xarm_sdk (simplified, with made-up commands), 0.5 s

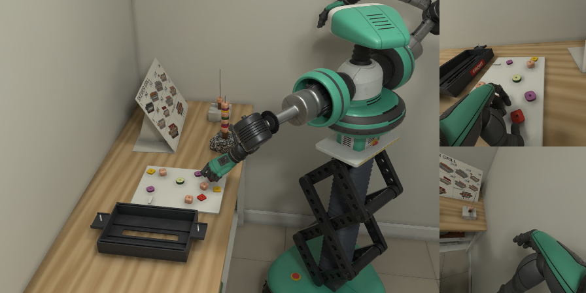R 330 -239 476, 0 0 -100, 100 0 0, 96, tips 15 -12 123, 21 106 124, 4 106 125, -13 107 122, -28 104 102. L 330 419 39, 40 -10 -91, -25 -97 0, 22, tips 16 -21 106, 17 -72 106, 6 -44 74, -10 -40 65, -21 -39 59. Base. Camera -817 1378 1182, 63 -54 -56, -66 -75 -1
right.set_servo_cartesian([330.1, -238.8, 476.0, 180.0, -0.2, 90.1])
right.set_gripper_position(850)
right.move_thumb(15.0, -12.0, 123.1)
right.move_index(21.1, 105.6, 124.2)
right.move_middle(3.9, 106.3, 125.3)
right.move_ring(-12.5, 106.7, 121.6)
right.move_little(-28.2, 104.4, 102.2)
left.set_servo_cartesian([330.1, 418.7, 38.8, -179.8, -24.4, -14.5])
left.set_gripper_position(194)
left.move_thumb(16.1, -21.0, 105.9)
left.move_index(16.8, -71.9, 106.5)
left.move_middle(6.2, -43.9, 73.5)
left.move_ring(-10.0, -40.2, 65.5)
left.move_little(-21.2, -38.8, 58.9)
base.move(0.0, 0.0, 0.0)

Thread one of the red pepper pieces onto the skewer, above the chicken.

right.set_servo_cartesian([330.6, -238.7, 475.9, 180.0, -0.2, 90.1])
left.set_servo_cartesian([341.5, 420.8, 8.2, -179.8, -24.4, -15.0])
left.set_gripper_position(205)
left.move_thumb(17.1, -20.4, 106.8)
left.move_index(16.9, -73.4, 107.5)
left.move_middle(6.2, -43.9, 74.1)
left.move_ring(-10.0, -40.3, 66.0)
left.move_little(-20.7, -39.2, 59.4)
